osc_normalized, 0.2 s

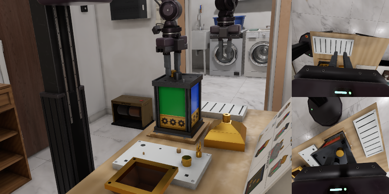R 400 52 185, 0 0 -100, 38 93 0, 34. L 533 278 206, 0 0 -100, 100 0 0, 18. Base. Camera 758 -798 376, -47 83 -29, 88 47 -6

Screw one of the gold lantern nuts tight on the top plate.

[0.003, -0.005, -0.001, -0.001, 0.000, 0.004, 1.00, 0.000, 0.000, 0.000, 0.000, 0.000, 0.000, 0.68, 0.000, 0.000, 0.000]
